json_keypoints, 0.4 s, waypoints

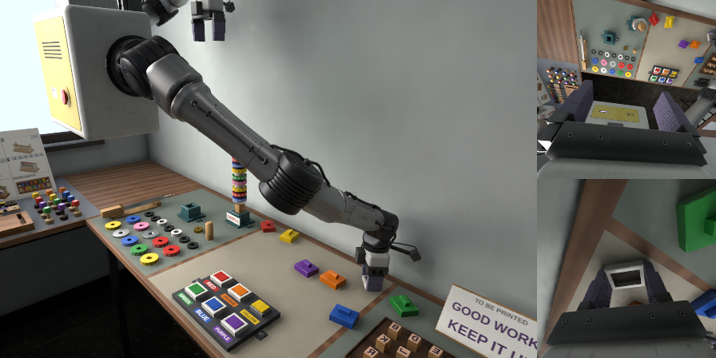R 451 -576 15, 0 0 -100, -72 -69 0, 50. L 340 0 638, 0 0 -100, 0 -100 0, 94. Base. Camera -303 -949 583, 65 68 -34, 73 -69 2
{"right": {"points": [450.6, -575.9, 134.6, 476.2, -552.1, 14.5, 425.4, -600.6, 14.7]}, "left": {"points": [340.1, 0.2, 758.1, 340.1, -56.8, 638.1, 340.1, 57.2, 638.1]}, "base": [0.0, 0.0, 0.000]}

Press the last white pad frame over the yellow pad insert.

{"right": {"points": [435.9, -569.7, 158.6, 456.8, -547.8, 38.6, 415.4, -592.5, 38.6]}}
